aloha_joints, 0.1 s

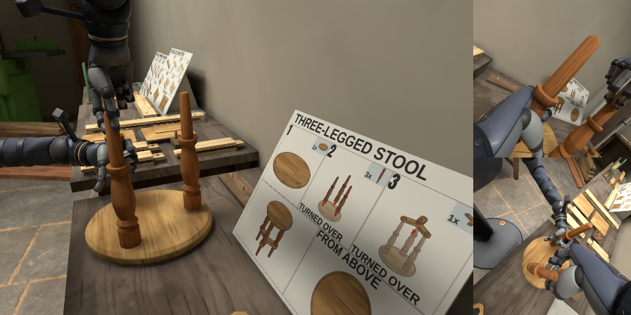R joints 111 28 -102 121 105 -63 -1, 359 -32 274, -1 -36 -93, -1 93 -36, 17, tips 12 31 124, 24 62 125, 5 64 124, -10 42 56, -22 42 51. L joints -17 31 -15 116 114 -28 -12, 394 72 155, 1 -99 -12, -99 1 -16, 42, tips -29 24 101, 20 -35 73, 6 -32 77, -8 -25 78, -19 -29 90. Torso joints 696. Base. Camera 260 -635 437, 47 80 -37, 86 -51 -2
[-0.293, 0.542, -0.255, 2.021, 1.993, -0.490, -0.208, 0.44, -0.029, 0.024, 0.101, 0.020, -0.035, 0.073, 0.006, -0.032, 0.077, -0.008, -0.025, 0.078, -0.019, -0.029, 0.090, 1.930, 0.488, -1.785, 2.105, 1.840, -1.106, -0.019, 0.18, 0.012, 0.031, 0.124, 0.024, 0.062, 0.125, 0.005, 0.064, 0.124, -0.010, 0.042, 0.056, -0.022, 0.042, 0.051, 0.696, 0.000, 0.000, 0.000]

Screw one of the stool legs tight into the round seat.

[-0.297, 0.524, -0.248, 2.006, 2.004, -0.506, -0.233, 0.43, -0.030, 0.022, 0.101, 0.020, -0.036, 0.070, 0.005, -0.033, 0.072, -0.008, -0.025, 0.072, -0.016, -0.029, 0.090, 2.023, 0.483, -1.874, 2.161, 1.722, -1.062, 0.563, 0.02, 0.018, 0.058, 0.114, 0.021, 0.050, 0.121, 0.005, 0.051, 0.119, -0.010, 0.043, 0.055, -0.021, 0.042, 0.051, 0.697, 0.000, 0.000, 0.000]
